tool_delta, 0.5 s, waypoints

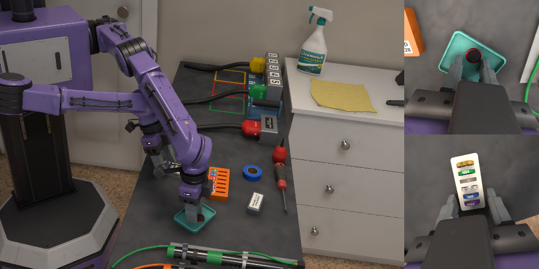R -41 787 962, 34 93 -12, -32 0 -95, 53. L 46 789 770, 8 100 -3, -30 0 -95, 32. Camera 1526, 5 57 82, 100 -8 0

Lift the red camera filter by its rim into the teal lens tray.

R478500451 L504500460500500500500
